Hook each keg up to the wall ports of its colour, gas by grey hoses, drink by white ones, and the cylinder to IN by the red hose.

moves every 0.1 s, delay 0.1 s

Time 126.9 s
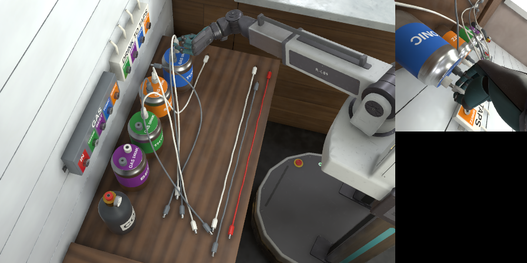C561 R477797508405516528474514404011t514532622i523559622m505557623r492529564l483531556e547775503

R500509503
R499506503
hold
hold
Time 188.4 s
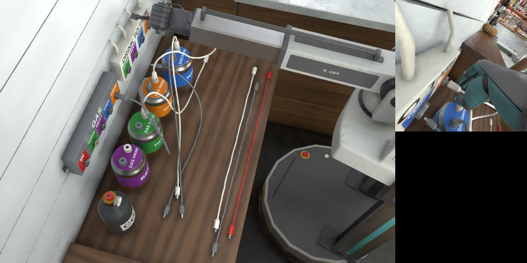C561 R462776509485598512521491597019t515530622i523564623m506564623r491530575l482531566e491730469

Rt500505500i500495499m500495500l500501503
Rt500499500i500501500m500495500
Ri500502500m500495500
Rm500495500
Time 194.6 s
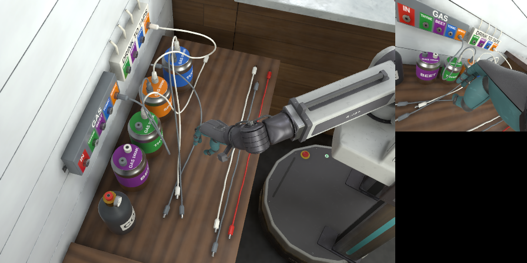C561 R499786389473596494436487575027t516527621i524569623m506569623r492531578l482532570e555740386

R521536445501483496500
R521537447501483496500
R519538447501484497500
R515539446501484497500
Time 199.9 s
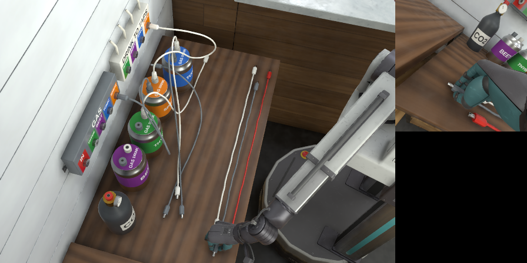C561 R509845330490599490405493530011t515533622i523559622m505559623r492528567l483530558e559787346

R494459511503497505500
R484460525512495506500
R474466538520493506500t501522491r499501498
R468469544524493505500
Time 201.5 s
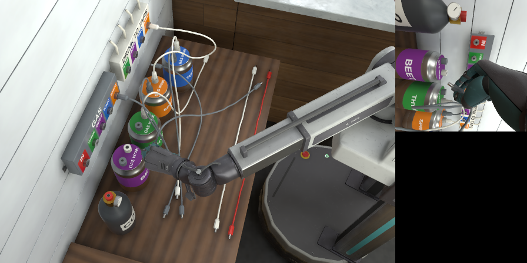C561 R457784395485548587402483492011t516533622i524560622m506559623r492529565l483531556e514758366

R465488547525507491500
R472501546522507489500
R480510541518506489500
R488511530513504492500
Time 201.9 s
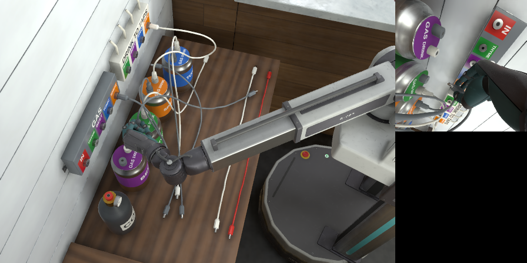C561 R445782414499520598400500499011t516533622i524560622m506559623r492529565l483531556e497763374

R494508519508502495500
R497503509
hold
R500500501500500500500
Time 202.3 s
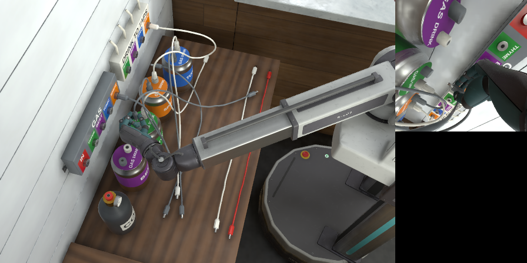C561 R444784419502513599400505501011t516533622i524560622m506559623r492529565l483531556e494767377

R500500501
hold
hold
hold
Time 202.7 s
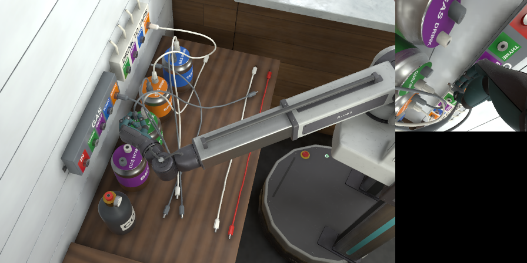C561 R444784419502513599400505501011t516533622i524560622m506559623r492529565l483531556e494767377

hold
hold
R500508504500500499500
R500517507499500498500t500522491r500500498l500500501
R500522508499500498500
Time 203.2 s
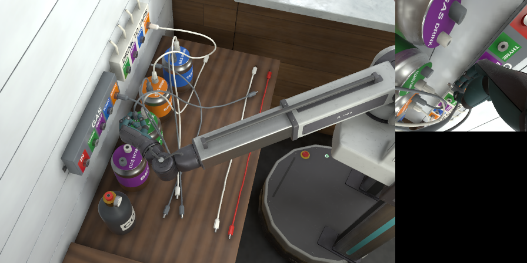C561 R444786419502513599400506501011t516533622i524560622m506559623r492529565l483531556e494769378

R500522507499500498500
R500517505
R500511503
R500505501499500500500
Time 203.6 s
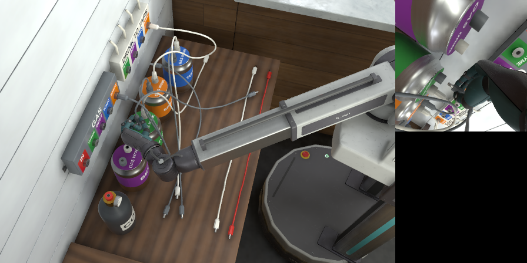C561 R444794421502514599400508501011t515533622i524560622m506559623r492529564l483531556e494775380

R500501501
hold
hold
hold
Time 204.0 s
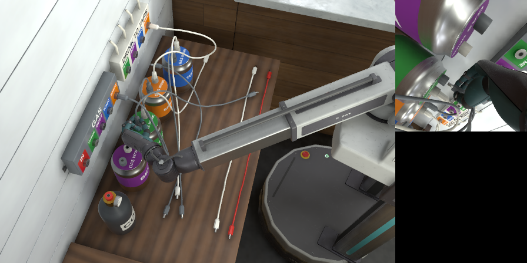C561 R444795421502514599400508501011t515533622i524560622m506559623r492529564l483531556e494775380

hold
hold
hold
R500500502499500500500
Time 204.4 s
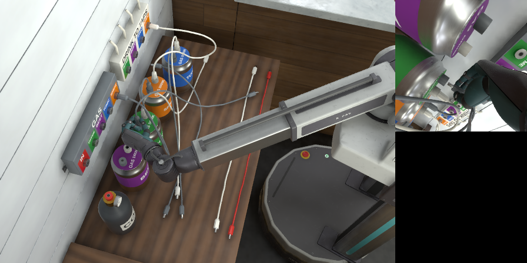C561 R444795421502514599400508501011t515533622i524560622m506559623r492529564l483531556e494775380

R499501502498500501500
R499503502
R500504501
R500505501
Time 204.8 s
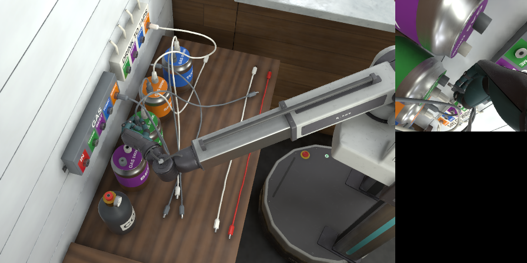C561 R444796422502516599400507501011t515533622i524560622m506559623r492529564l483531556e494776380

R500504501
R500503501
hold
R500501501499500500500
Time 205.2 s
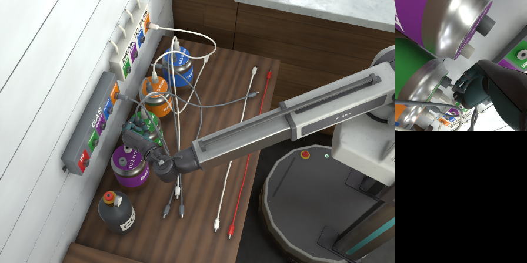C561 R444797422502516599400507501011t515533622i524560622m505559623r492529564l483531556e493777380

hold
R500502502
R500504502499500500500
R500506502498500501500
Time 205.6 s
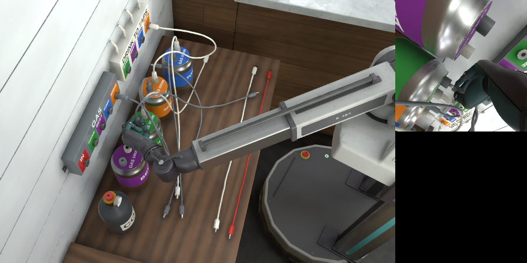C561 R444797422502517599400506501011t514533622i523560622m505559623r492529564l483531556e493777380

R501508501
R502509501
Rt505521492i498489497
Rt508521492
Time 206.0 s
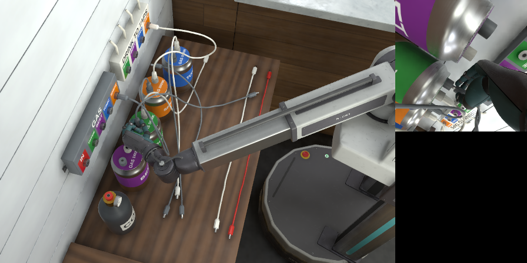C561 R444799421501518598400505500011t510534621i524560622m505560623r492529564l483531556e494778380

hold
hold
Rt509522492
R500502503t506515495i499492498m500491496r500500499
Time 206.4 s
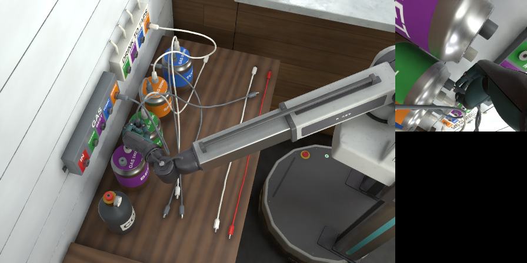C561 R444800421501518598400505500012t511533622i523560622m505559623r492529564l483531556e494778380

R500501503t501504499i500498499m500498499r500500499
Rt499500500i500501500m500501500r499500500l500500499
R500500503m500501500r499500500l500500499
R500499503t500499500i500501501m500501500r500500499l500500501
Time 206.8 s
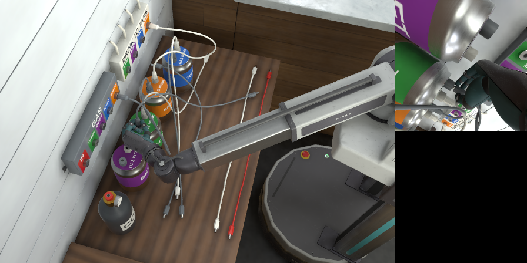C561 R444800422502518598400505501015t510532622i523562622m506561624r492528564l483531556e494778380

Rr501500500l500500501
R500496503499500501500t501496499i500503500m500504499
R501488504499500504500t500496499i500503500
R502483504500500505500t501497500m500504500r500500501l500500502
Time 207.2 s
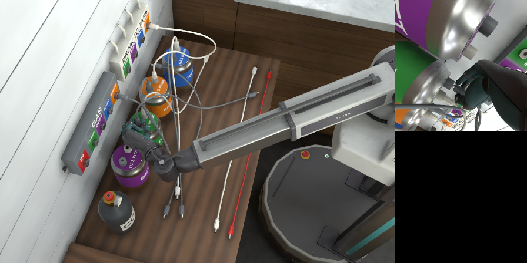C561 R444797423501519598400503501021t510529621i524564623m506564623r492529564l482531556e494777381

Rt502500500m500502500r499500505l501499506
R500496501500500501500t503501501r499501509l501499508
Rt503502501l500500506
R500500501t503501500m501500500l500501504
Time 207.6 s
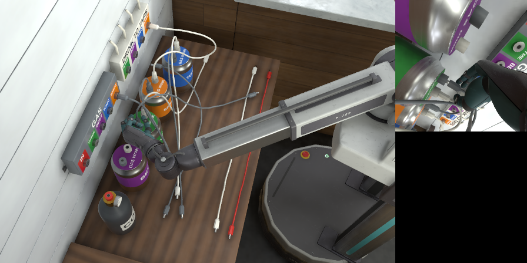C561 R444794423501518598400500501022t513529622i524565623m506566623r492529573l483530563e495775381

Rt502503500i500495499m501498500r500502505l499502507
Rt501506500i500493499m501495500
Rm500495500
Rt500505500i500501500m500495500
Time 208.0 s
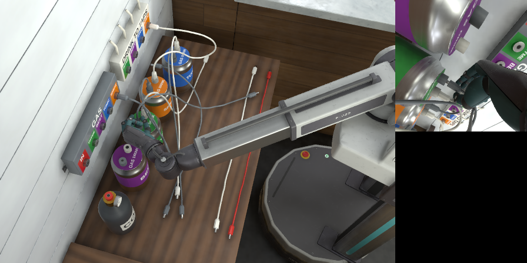C561 R445795423501518598400500501014t515532622i524561623m507562623r492531578l482532570e495775381

Rt500500499m500495500
Ri500502500m500495500
Rm500495500
Rm500495500
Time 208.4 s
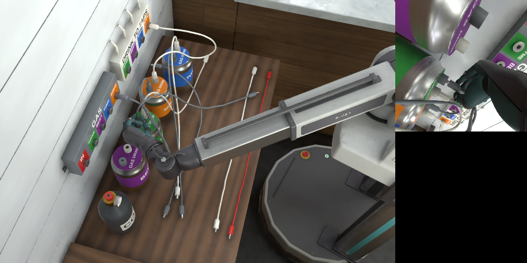C561 R445795423501518598400500501013t514532622i524563623m507556623r492531578l482532570e495775381

Rt501503499i500497499m500498499
Rt502517494i498490497m499492495r500499497l501500498
Rt503524491i498487497m499489494r500499496l502499496
Rt504525489i498487496m499488494r500499496
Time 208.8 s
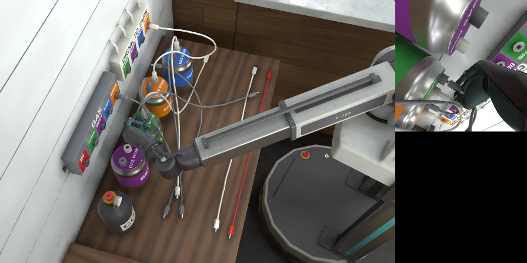C561 R445795423501518598400500501007t514535621i523561622m507553622r492531576l482532568e495775381

Rt505529486i498484495m498487493r500499496l502500496
Rt506532483i497482494m497485491r500499496l502500496
Rt506535480i496481493m496484490r500499496l501499496
Rt508537477i495478492m496483490r500499496l501499496
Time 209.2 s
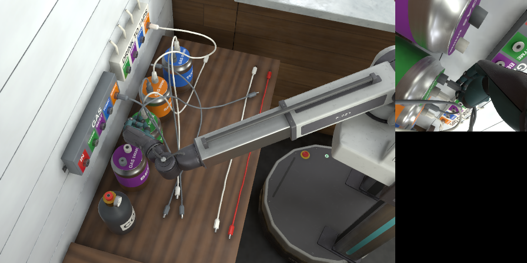C561 R445794423501518598400500501002t512538620i523559622m507550620r492529572l484531563e495775381

Rt509537477i496477491m497483490r500499496l500499496
Rt510539474i495475490m498481488r500499496
Rt510542471i491474488m497478487r500499496l500500498
Rr500500496
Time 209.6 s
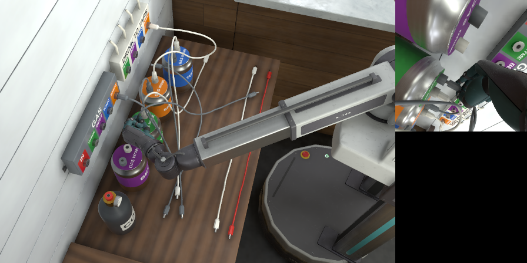C561 R444794423500518598400500501000t512539620i524558622m506548621r492528567l483530559e495775381

Rt511543471i494473488l500501499
R500502501
R500504502
R500506502t511543470m497478485r500501497l501500500
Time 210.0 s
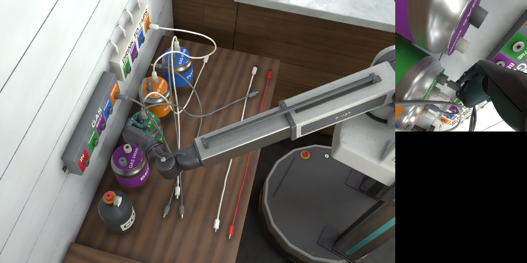C561 R444794423501518598400500501000t511539620i524558622m506548621r492528565l483531557e495775381

R500508501
R499510501
R499512502
R499513502
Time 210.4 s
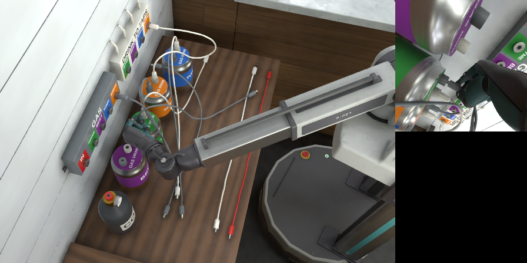C561 R444795423500518598400499501000t510539620i524558622m506547621r493529564l483531556e494776381

R500514502
R500512502
R500510502
R500504500
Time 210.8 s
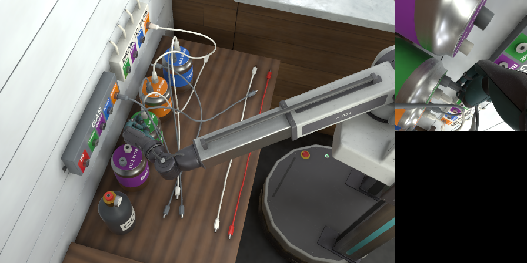C561 R444796423501518598400499501000t510539620i524558622m506548622r493529564l483531556e494777382

R501502500
R501502500
hold
hold
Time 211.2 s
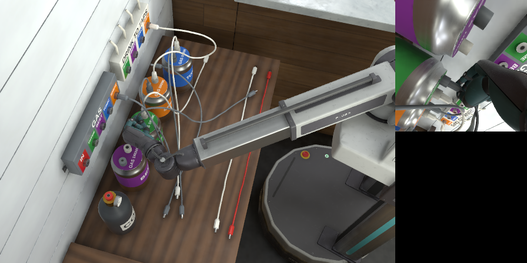C561 R444796423501518598400500501000t510539620i524558622m506548622r493529564l483531556e494777382

R501500499t512542472i494474488m497480485r499500499l500500501
R501499499t509529485i497484494m499491493r499500503l501500503
Rt506505497i499499499m500508499r499501506l500501509
R501499499t505490501i499508501m501517501r499502512l499501512
R500499499500500500500t504488502i498508501m501518501
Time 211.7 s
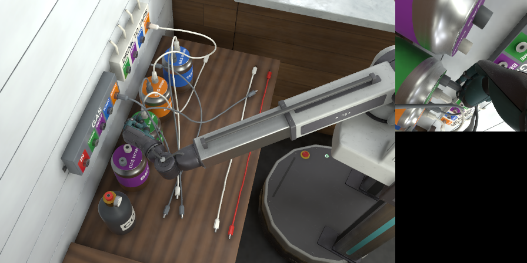C561 R444796423501519598400500501006t512537620i525561622m506556621r492530572l483531564e495776382

R500499500t504488502i499507501r500501506
R500499501i500503500m500505500
Rt500499500m499500500l500501502
Rt499502500i500499500m500499500l500501502
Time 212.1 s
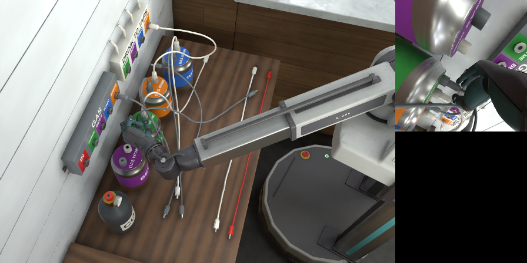C561 R444796423501518598400500501026t516527622i524567623m506567622r492531578l482532569e495776381

hold
hold
R500497496500499500500t500498500i500502500m500502501
R501493488499498501500t500498500
R505489476493495501500m500501500
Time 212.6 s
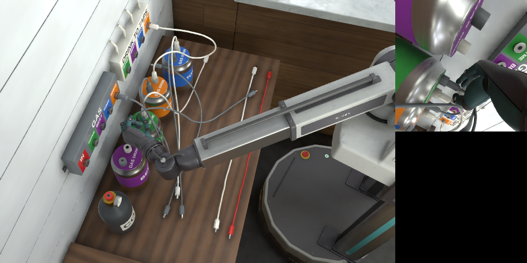C561 R444795421500518598400500500025t515528622i524568623m507568623r492531578l482532570e496775379

R511488466486493501500
R518489461479491501500
R524493461474490500500
R528498460472489499500
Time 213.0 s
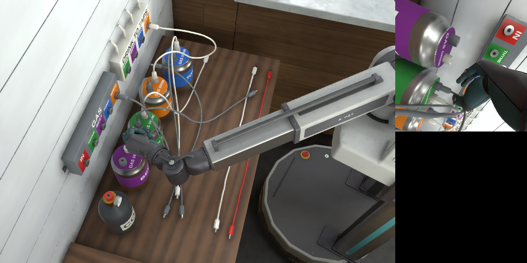C561 R448791408491536593400497491027t515527622i524569623m507568623r492531578l482532570e503765374

R530503459472489499500
R532509459472490499500
R534516462471491497500
R534524466471493496500
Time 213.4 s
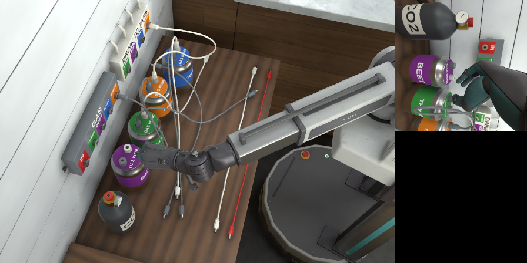C561 R462794387478572566403491477027t515527622i524569623m507568623r492531578l482532570e524754374

R535532469471495494500
R534539474471497493500
R533544479470499492500
R531549485470502492500
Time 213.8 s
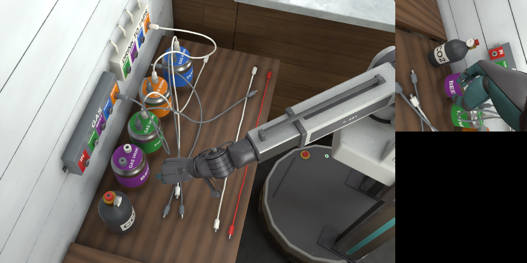C561 R476809373481594530404488475027t515526622i524569623m507568623r492531578l482532570e536761379

R529552489472505491500
R525549494475506491500
R520542498479507493500
R514529500486506495500
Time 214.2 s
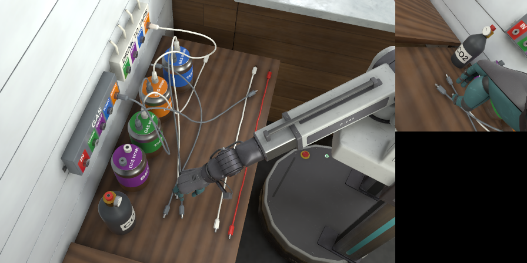C561 R489830367492599493401491486027t515526622i524569623m507568623r492531578l482532570e542776387

R508517501492503497500
R504508501496501498500
hold
hold
